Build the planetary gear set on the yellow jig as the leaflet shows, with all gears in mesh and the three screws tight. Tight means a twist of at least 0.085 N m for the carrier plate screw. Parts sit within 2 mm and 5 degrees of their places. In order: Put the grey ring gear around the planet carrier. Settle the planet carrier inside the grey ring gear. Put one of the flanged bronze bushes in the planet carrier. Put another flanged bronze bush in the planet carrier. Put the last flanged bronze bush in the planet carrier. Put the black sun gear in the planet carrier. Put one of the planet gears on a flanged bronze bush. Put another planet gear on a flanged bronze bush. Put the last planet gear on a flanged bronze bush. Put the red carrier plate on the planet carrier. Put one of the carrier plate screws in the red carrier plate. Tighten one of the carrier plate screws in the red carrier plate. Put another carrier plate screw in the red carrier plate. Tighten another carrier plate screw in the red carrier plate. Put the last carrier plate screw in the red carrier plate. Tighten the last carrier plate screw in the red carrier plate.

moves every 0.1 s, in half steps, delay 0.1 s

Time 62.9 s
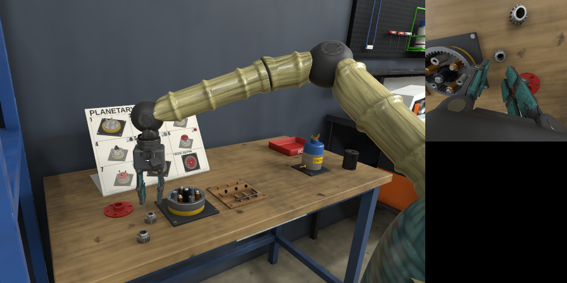C518 R455604435500600500401500489035e570510438

hold
R500510492
R500520483
R500528483
R499530490e491512506
R499528496e493514507
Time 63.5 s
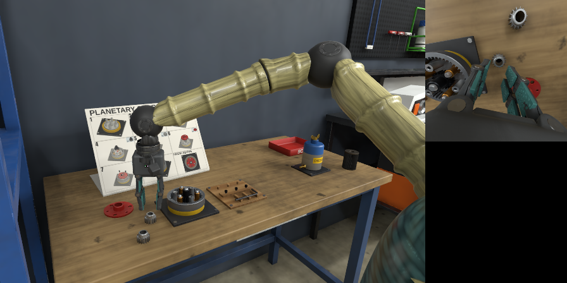C518 R455609432500600500401500489035e568512439

R501520499e496508504
R501508499e499504501
hold
hold
hold
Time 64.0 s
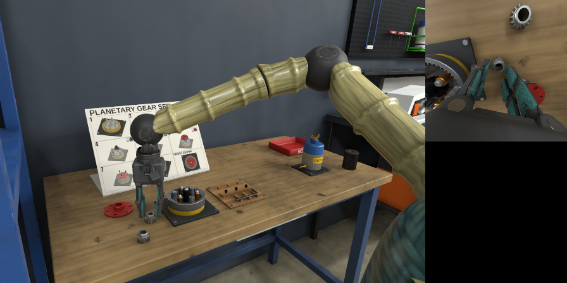C518 R455613432500600500401500489035e568513439

R500498500500500500465
hold
hold
hold
R500490500500504500500
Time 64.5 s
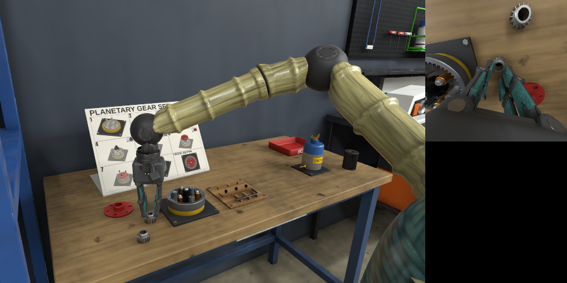C518 R455613432500600500401500489022e568513439

R501470499500510500500
R507442502500530500500e516464482
R518420504501556499500e527446473
R535416513500576500500e539434468
R553430520500588500500e551432467
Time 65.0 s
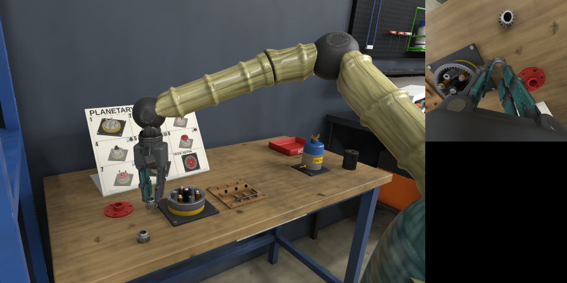C518 R458599433500600500402500521022e571505435

R568452526500592500500e557438470
R575474531500592500500e557442470
R579490532499592499500e554448470
R582498532500588497500e551454470
R576506529501576499500e539454459
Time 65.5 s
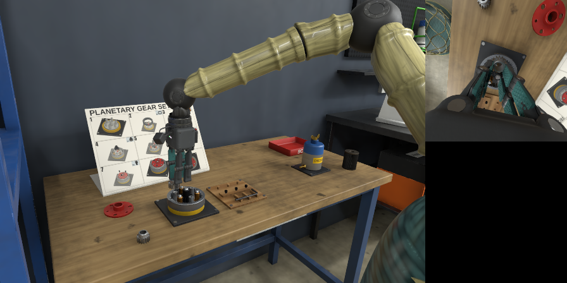C518 R480590442500600500461500592022e589486425

R566512525501560499500e518448444
R548514518501542499500e498454443
R528514512500526500500e489470460
R514516506500514500500e486484474
R506512503501506499500e483490480
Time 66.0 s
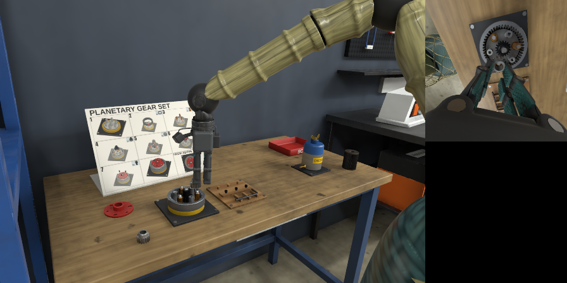C518 R491594446500600500496500600022e591477415

R500504500501502499500e486494486
R499500499e493496493
Re499500499
hold
hold
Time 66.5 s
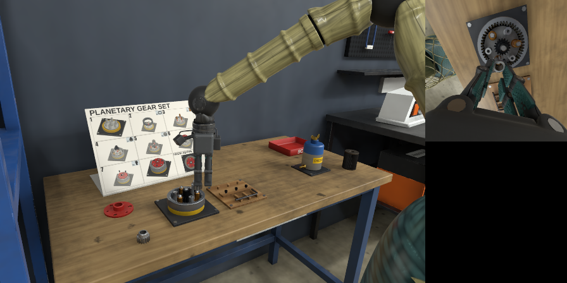C518 R492595447501600500498500600022e589476412

hold
R500502500499500501500e497498497
R500506500e494496491
R500508500500498503500e492494489
R500510500e489494486
R501510499e486494486
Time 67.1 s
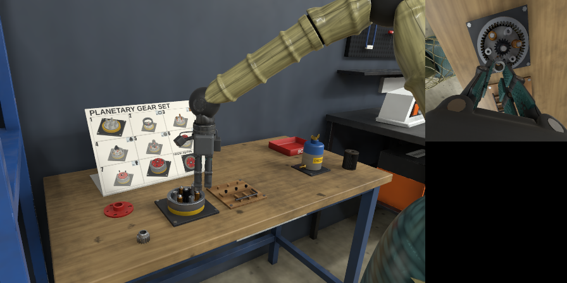C518 R491597447500600500497500600022e587475410

R500510497e483496486
R499508499e482496484
R500508500e483496486
R500508500e486498489
R500512500e489502497
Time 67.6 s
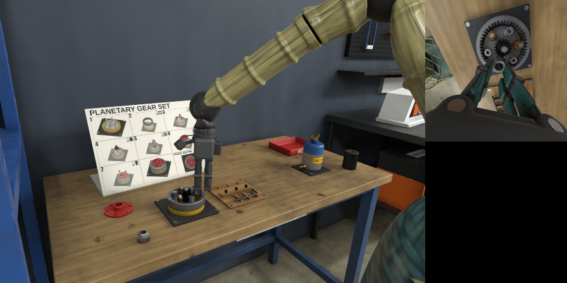C518 R491599447499600500497500600022e583474406

R500516500e491504503
R501498501e499500499
Re501500499
R500498500
hold
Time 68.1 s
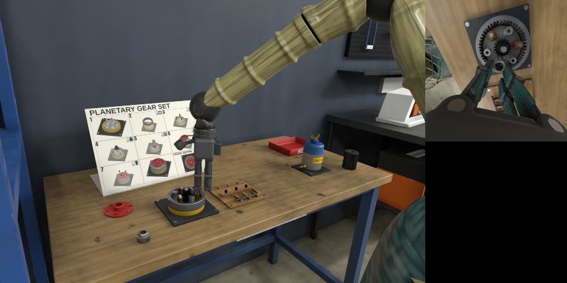C518 R491599447499600500497500600022e582473405

hold
hold
R500496500
R501492499
R501490499
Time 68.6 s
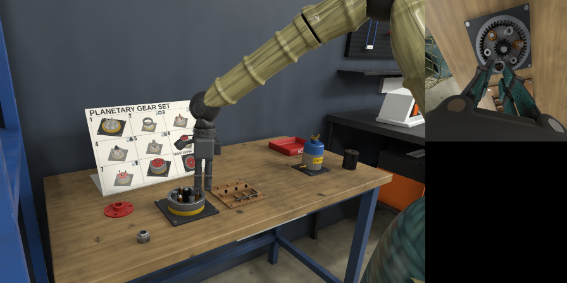C518 R492599447499600500497500600022e582473405

R500492500
hold
R499498499
hold
hold
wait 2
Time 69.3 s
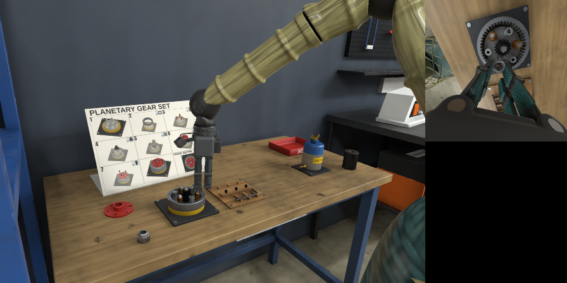C518 R491598447499600500497500600022e583473405

R503504500500502500500
R503508500
R501510501
R500510500
R500510500
R500512500
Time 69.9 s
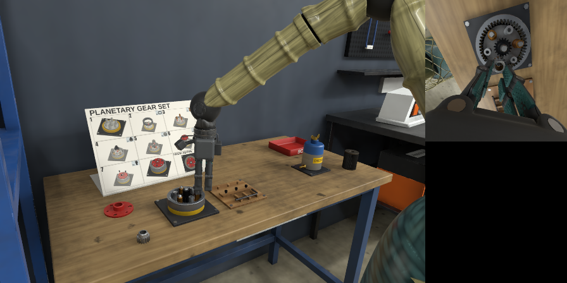C518 R492600447499600500498500600022e582473405

R500510500
R500508500
R500510500
R500510500
R500510500
